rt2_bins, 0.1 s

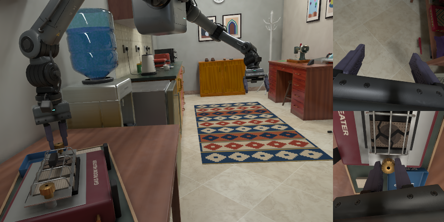R -142 -650 129, 0 0 -100, -64 -77 0, 27. L 443 139 140, 14 -73 -67, -99 -17 -3, 94. Base. Camera 403 -1167 378, -33 91 -25, 94 32 -8

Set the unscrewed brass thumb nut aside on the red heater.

0 128 128 128 128 128 128 209 128 128 128 128 128 128 0 128 128 128
